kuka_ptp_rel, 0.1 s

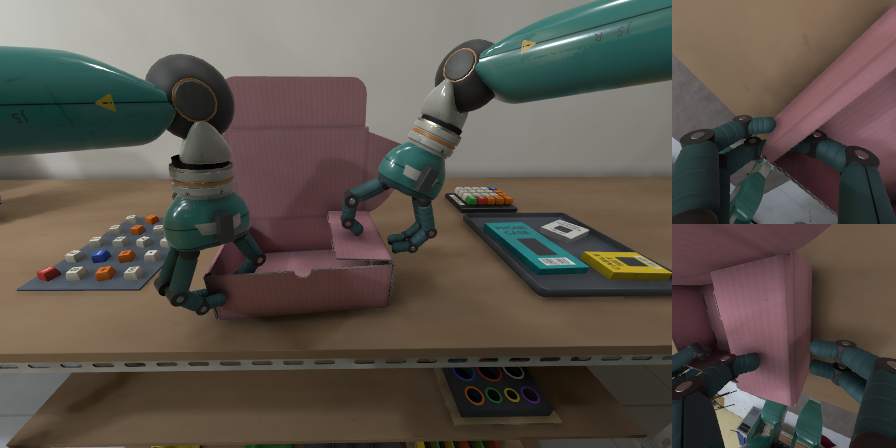R joints 80 41 -77 73 -76 63 -53, 526 -57 73, -3 41 -91, 8 -91 -41, 48, tips 0 -32 130, 12 33 132, -12 33 132. L joints 63 41 -60 92 -110 95 17, 446 149 33, -6 7 -100, 73 -68 -9, 2, tips 0 8 123, 12 -16 131, -12 -8 129. Torso joints 489. Base. Head 0 28. Camera 198 0 275, 88 0 -47, 0 -100 0

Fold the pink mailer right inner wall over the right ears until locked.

R: PTP_REL {A1 1.66, A2 -1.39, A3 -1.98, A4 0.19, A5 -2.79, A6 0.43, A7 3.54}
R: GRIP(50.8)
L: GRIP(0.1)
